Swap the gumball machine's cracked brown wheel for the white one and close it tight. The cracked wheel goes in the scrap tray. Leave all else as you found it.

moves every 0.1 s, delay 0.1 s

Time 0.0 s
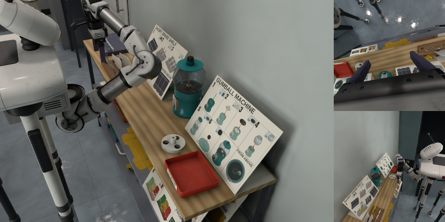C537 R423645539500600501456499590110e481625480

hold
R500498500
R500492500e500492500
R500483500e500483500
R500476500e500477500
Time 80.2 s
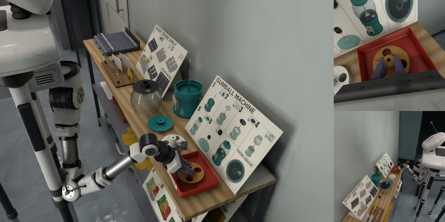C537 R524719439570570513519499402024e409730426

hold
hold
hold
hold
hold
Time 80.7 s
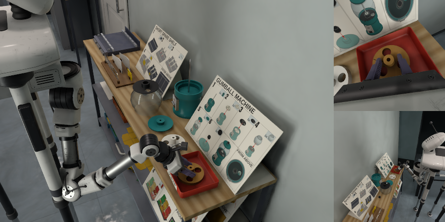C537 R524720439569571513519500402046e409730426

hold
hold
R500494500
R500487500
R500483500
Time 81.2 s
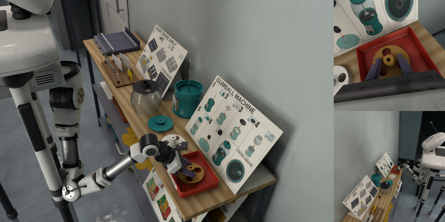C537 R524718439569571513519500402046e411729424

R500483501500499500500
R499481503500496500500
R498479508501491499500
R493479519501487500500
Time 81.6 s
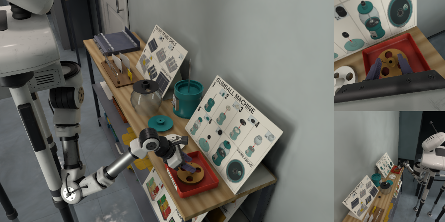C537 R524710440568571517525500403046e414725418

R489481530500484500500
R486486539500482500500
R485490542500481500500
R484493544500481500500
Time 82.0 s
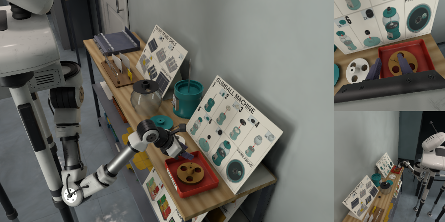C537 R519704452563571531544500410046e418722414

R484493543501481500500
R484493543501481500500
R483493543500481500500
R483496542500482500500
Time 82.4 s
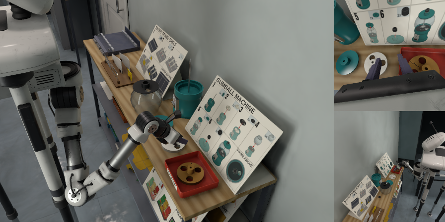C537 R513701470553571547567500425046e422720413

R484500539501482500500
R488510529501484500500
R493518518500487500500
R496519509500492500500
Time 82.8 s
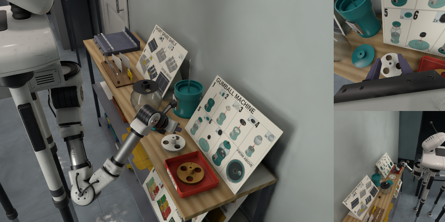C537 R507703484540571558582500443046e424721415

R498516503
R500515500
R500515500
R500510500
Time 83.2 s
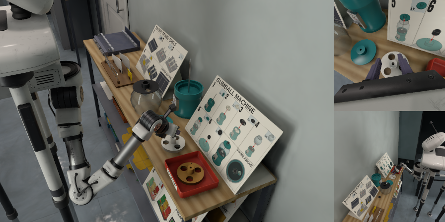C537 R506710486538571560585500447046e420724418

Re498503504
hold
hold
R501504499
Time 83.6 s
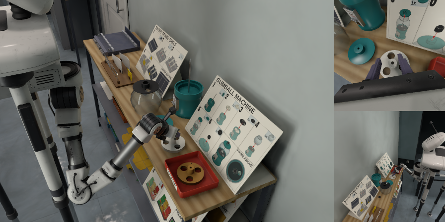C537 R506711486538571560585500447046e420725419

R502509498
R503515497
R502519497
R501518498
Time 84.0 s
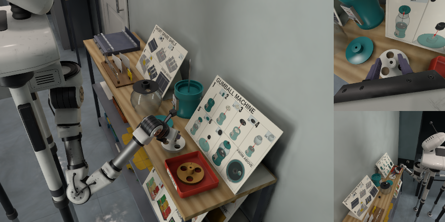C537 R507717485538571560585500447046e416726421

R500513500500499500500e493506507
R500507500
hold
hold
